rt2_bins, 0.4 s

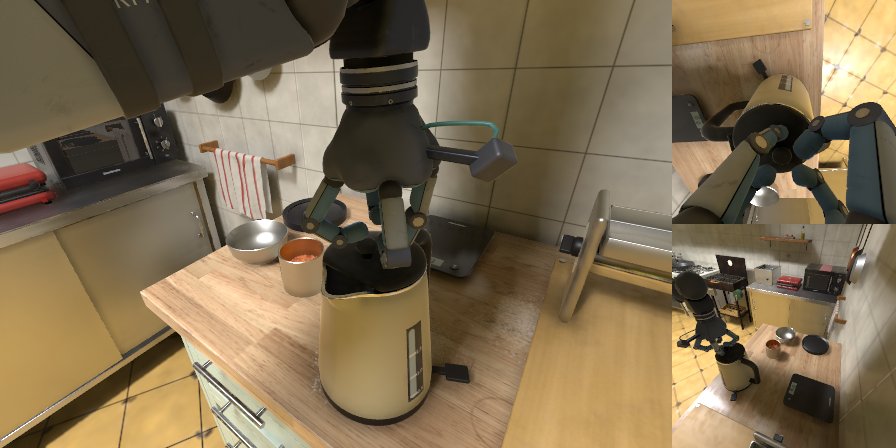R 503 -132 222, 5 -2 -100, -64 77 -4, 11, tips 0 -4 149, 23 0 108, 0 23 108, -23 0 108. Base. Camera 259 -270 410, 68 56 -48, 61 -79 -6

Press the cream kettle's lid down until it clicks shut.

0 140 140 129 134 148 128 239 128 131 126 128 128 128 128 128 128 128 128 128 128 128 128
